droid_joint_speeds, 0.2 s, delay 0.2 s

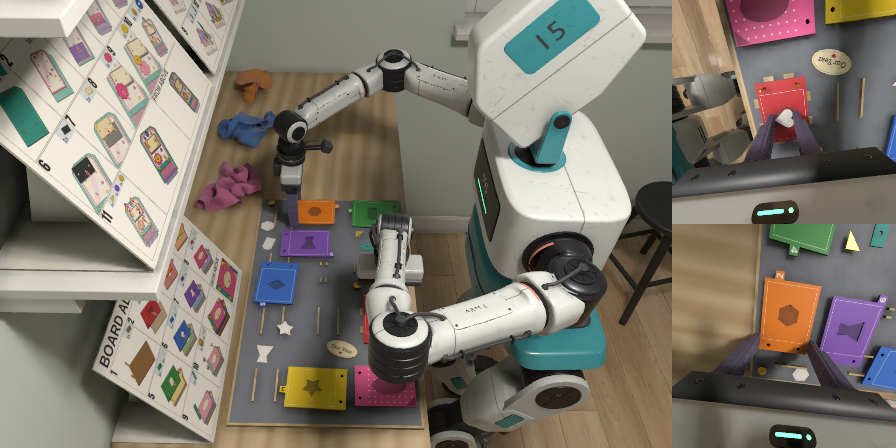R joints 91 40 -100 80 93 -81 39, 541 -250 828, 0 0 -100, -1 100 0, 87. L joints 96 28 -104 124 88 -78 6, 320 73 834, 0 0 -100, 100 0 0, 33. Torso joints 307. Base. Camera 417 828 1863, 1 -70 -71, -100 -2 1

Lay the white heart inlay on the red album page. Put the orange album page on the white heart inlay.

[0.00, 0.00, 0.00, 0.00, 0.00, 0.00, 0.00, 0.41, -0.02, 0.00, -0.02, 0.00, -0.03, 0.01, 0.00, 0.81, 0.000, 0.000, 0.000, 0.00]
